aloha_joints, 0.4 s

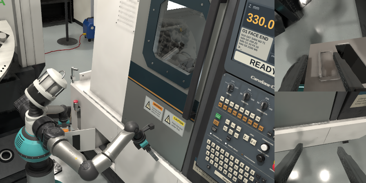R joints 81 90 -57 101 -100 83 25, 418 -478 901, 55 -15 -82, -25 -97 1, 80. L joints 29 44 -35 45 73 -76 -131, 350 384 440, -10 -27 -96, 92 -39 1, 60. Torso joints 24. Camera -463 -1318 1965, 57 65 -50, 78 -62 8
[0.505, 0.767, -0.612, 0.779, 1.274, -1.319, -2.279, 0.74, 1.419, 1.565, -0.993, 1.767, -1.754, 1.443, 0.431, 1.00, 0.024]

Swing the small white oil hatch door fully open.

[0.509, 0.918, -0.563, 1.004, 1.319, -1.473, -2.180, 0.74, 1.418, 1.566, -0.993, 1.767, -1.754, 1.443, 0.432, 1.00, 0.024]
